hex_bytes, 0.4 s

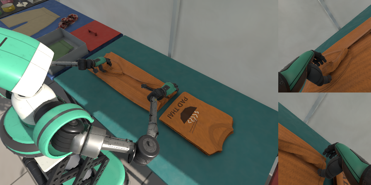R 154 867 708, 28 92 28, 62 -39 68, 50, tips 15 12 125, 21 78 125, 4 78 125, -12 78 122, -28 80 109. L -281 863 956, 24 93 28, -62 36 -69, 48, tips 15 -15 124, 21 -78 125, 4 -78 125, -13 -78 122, -27 -81 109. Base. Camera 902, -4 77 63, 100 5 0

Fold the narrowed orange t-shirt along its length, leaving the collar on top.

7FE8167DA9B28057FD81F8008148018008008008008008008008008008008008008008057D866E80380380F800800800800800800800800800800800800800800800800800800
